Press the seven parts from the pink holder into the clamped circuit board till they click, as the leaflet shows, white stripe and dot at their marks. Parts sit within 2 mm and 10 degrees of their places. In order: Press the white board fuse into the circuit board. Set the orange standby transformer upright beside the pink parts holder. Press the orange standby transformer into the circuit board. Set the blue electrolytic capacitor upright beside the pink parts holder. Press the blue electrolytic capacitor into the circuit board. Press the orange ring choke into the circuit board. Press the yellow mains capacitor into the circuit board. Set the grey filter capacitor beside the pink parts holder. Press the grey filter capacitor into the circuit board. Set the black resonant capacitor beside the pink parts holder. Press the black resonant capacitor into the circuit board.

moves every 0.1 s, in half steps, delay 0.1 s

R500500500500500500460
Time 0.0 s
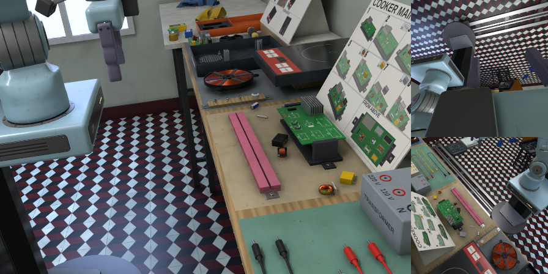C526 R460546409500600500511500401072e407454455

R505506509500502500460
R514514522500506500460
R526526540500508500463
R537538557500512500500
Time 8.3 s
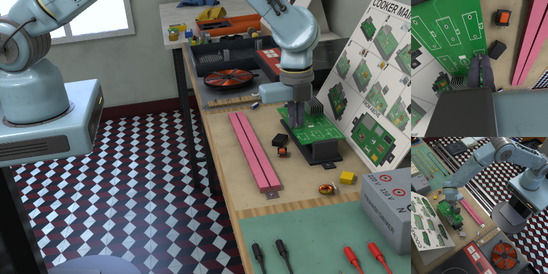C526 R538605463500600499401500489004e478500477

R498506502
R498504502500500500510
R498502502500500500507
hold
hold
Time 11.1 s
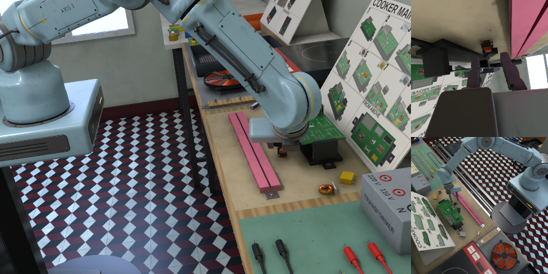C526 R531610449510577563401500515034e469515434

R496526503
R497522505
R494514503
R496506503
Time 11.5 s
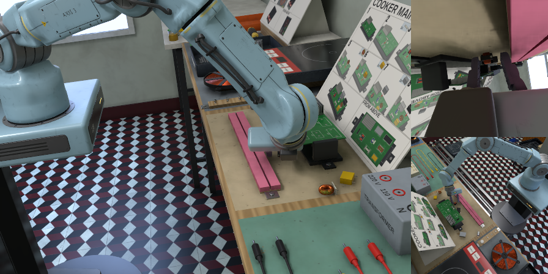C526 R531615450510577563401500516034e470518434

hold
R500502500
R500500500500500500466
hold
R500500500
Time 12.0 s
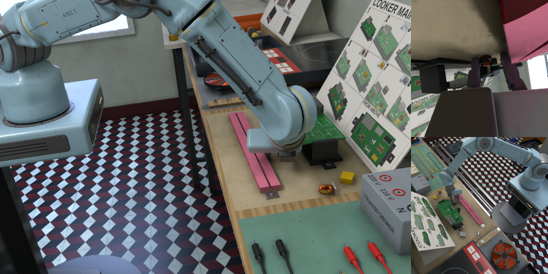C526 R530616450510577563401500516034e470519433

hold
hold
hold
hold
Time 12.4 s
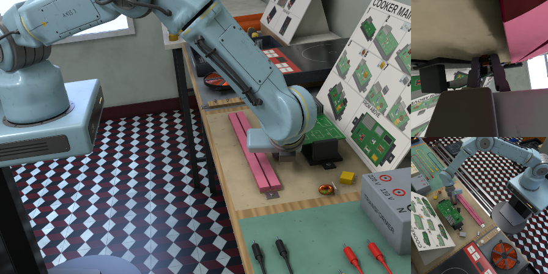C526 R530616450510577563401500516019e470519433

hold
R500482498499498496500
R498464498496494490500
R490462504488484474500
R486474512479470455500
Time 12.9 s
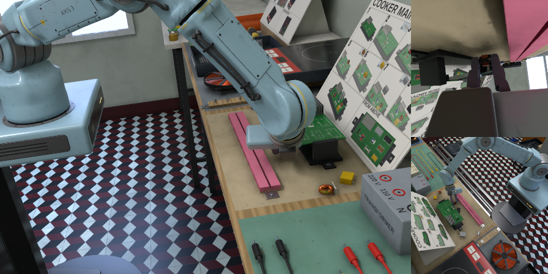C526 R530612450512577563401503514019e469515433

R480478517471460442500
R477478522464456435500
R475478522458454436500
R475480520454454438500
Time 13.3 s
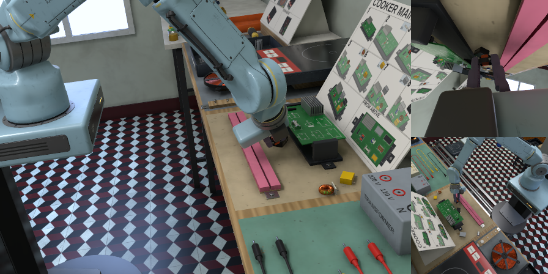C526 R526607454528581551411542482019e459503429

R475480522450452441500
R473480520447452443500
R475484522443454448500
R475486520439456449500e491482505
